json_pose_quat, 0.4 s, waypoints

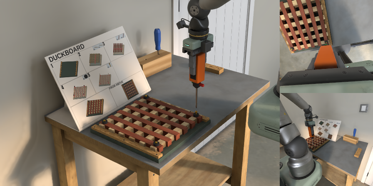R 326 214 228, 0 0 -100, -12 -99 0, 42. Base. Camera -463 1446 897, 58 -67 -46, -77 -64 -4
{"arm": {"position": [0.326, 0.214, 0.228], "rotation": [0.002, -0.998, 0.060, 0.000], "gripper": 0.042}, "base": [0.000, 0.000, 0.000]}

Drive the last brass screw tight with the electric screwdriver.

{"arm": {"position": [0.326, 0.214, 0.217], "gripper": 0.032}}
